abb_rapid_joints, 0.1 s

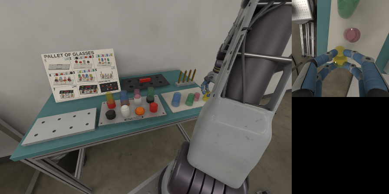R joints 61 28 103 0 49 -57, 561 -474 54, 0 0 -100, 100 -7 0, 12, tips 20 -13 145, 18 15 145, -18 13 145, -18 -15 145. Torso joints 369. Base. Camera 300 146 467, 66 -39 -64, -51 -86 0
MoveAbsJ [60.8,27.7,103.2,-0.1,49.1,-56.8], vmax, fine, tool0;
g_MoveTo 12.2;
Set_thumb [19.7,-13.5,144.5];
Set_index [18.4,14.7,145.1];
Set_middle [-18.4,13.1,145.2];
Set_ring [-18.4,-15.0,144.9];
Set_torso [368.8];
Set_base [0.0,0.0,0.0];

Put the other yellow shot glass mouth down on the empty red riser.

MoveAbsJ [60.7,25.7,102.2,-0.1,52.2,-56.8], vmax, fine, tool0;
g_MoveTo 0.0;
Set_thumb [17.7,5.5,134.5];
Set_index [18.4,-17.2,127.1];
Set_middle [-18.4,-16.9,127.2];
Set_ring [-18.4,16.0,126.9];
